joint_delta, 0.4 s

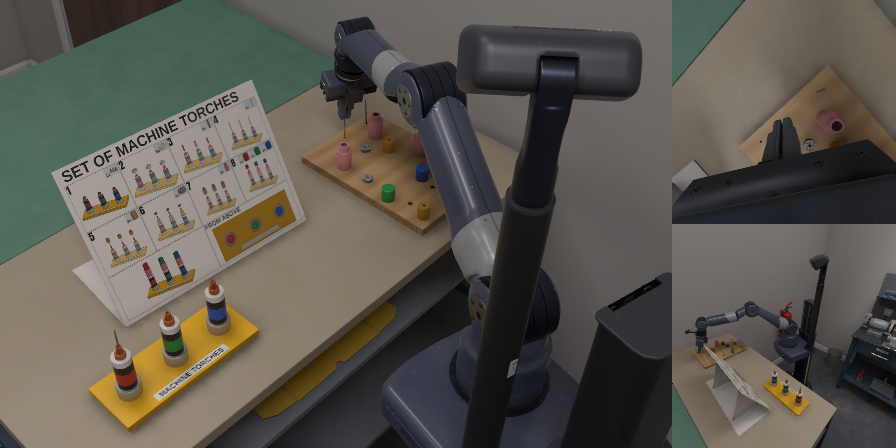R joints 12 65 32 0 68 1, 751 -149 87, 25 -6 -97, -22 -97 0, 2. Torso joints 520. Base. Camera -514 693 1147, 62 -40 -67, -54 -84 0

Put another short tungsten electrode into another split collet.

R459368684500448496498 B500500500
